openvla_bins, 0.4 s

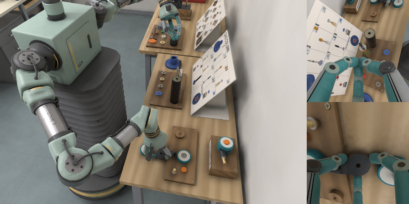R 32 218 918, 23 68 69, -70 -38 61, 48, tips 0 -31 146, 28 16 146, -28 16 147. L 105 -312 1024, 30 95 13, -86 32 -40, 0, tips 0 8 146, 6 -3 147, -7 -3 147. Base. Camera 836, 1 -69 -72

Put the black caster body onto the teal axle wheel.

128 128 128 128 127 127 49 128 136 125 118 122 124 139 121 123 128 128 128 128 128 128 0 128 128 128 128 128 128 128 128 128 128 128 128
